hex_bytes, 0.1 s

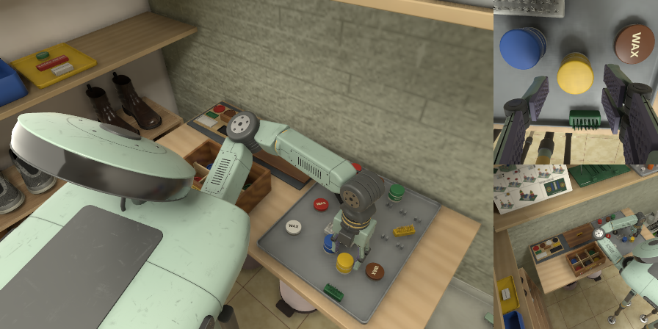R 198 784 469, 0 100 1, 76 0 -64, 56. Base. Camera 864, -6 69 73, 100 8 0

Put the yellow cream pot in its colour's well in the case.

8017FF84D800800800889800800800
